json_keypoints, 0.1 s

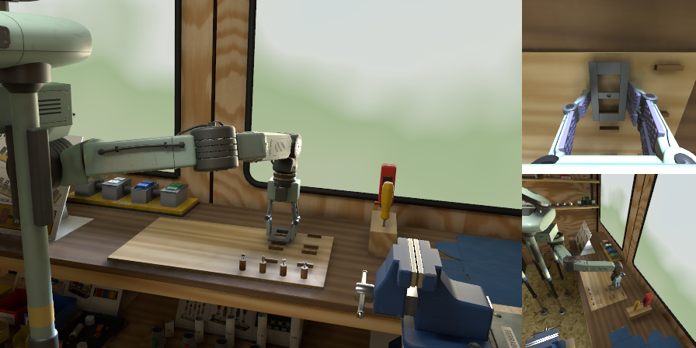R 761 -292 35, -1 0 -100, 32 -95 0, 57. Base. Camera -422 -911 529, 84 49 -24, 52 -86 4
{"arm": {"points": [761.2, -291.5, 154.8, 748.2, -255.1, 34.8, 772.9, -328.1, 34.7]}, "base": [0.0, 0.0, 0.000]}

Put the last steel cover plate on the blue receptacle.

{"arm": {"points": [761.1, -291.4, 158.2, 749.6, -259.3, 38.2, 771.5, -323.9, 38.2]}, "base": [-0.1, 0.1, 0.000]}
